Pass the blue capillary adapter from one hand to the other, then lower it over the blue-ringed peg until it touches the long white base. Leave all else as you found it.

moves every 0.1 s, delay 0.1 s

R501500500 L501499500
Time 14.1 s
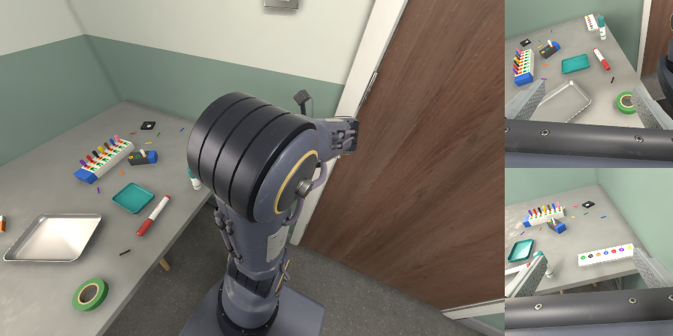C548 R500587363420534549555509583110e501533283 L382583266547542577574529439110e421542183

R501498499 L501497500
R501492499e500493500 L501492500e500493500
R500485499e500484500 L501485499e500485500
R500479500e500479500 L500479499e500479500
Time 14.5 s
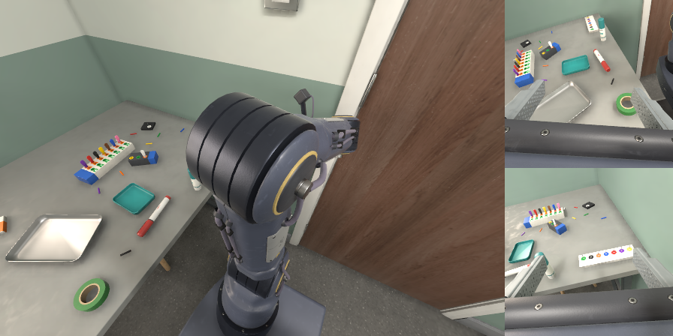C548 R500587363420534549555509583110e501533282 L383583266547542577574529439110e421542183

R501474500e499479498 L500475499e501479500
R501474500e499480498 L501474500e501479500
R501477499e500480499 L501477500e501479500
R501480499e500480500 L501480500e500480500
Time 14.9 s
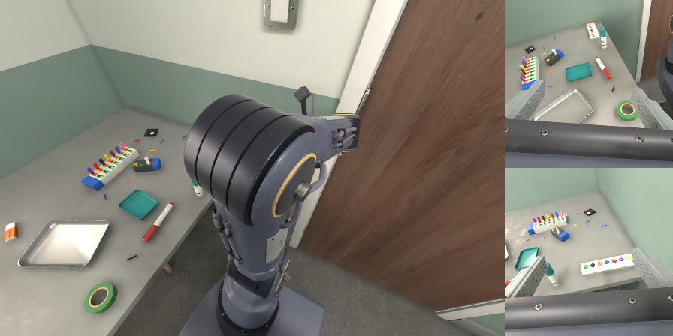C548 R500585363420534549555509583110e500533282 L382582266547542577574529439110e422541183

R501480499e500479500 L501480499e500480500
R501480500e500479501 L501480499e500480500
R500480500e500480500 L501479499e500480500
R500479500e500480500 L500479500e500480500
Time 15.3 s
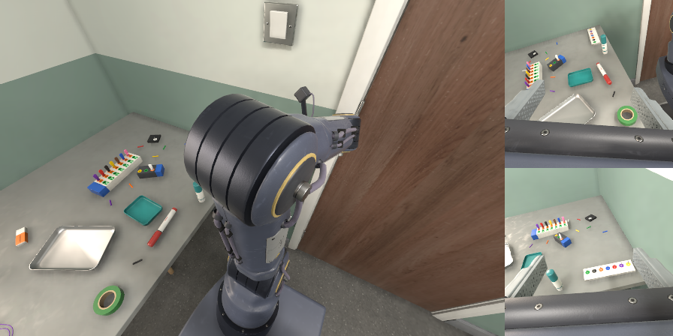C548 R500586363420534549555509583110e500533282 L383582266547542577574529439110e422541183

R501479499e500479500 L500478500e500479500
R501479499e500479500 L501479500e500479500
R501482499e501479501 L501482499e499479500
R501488500e502481503 L501488499e499482500
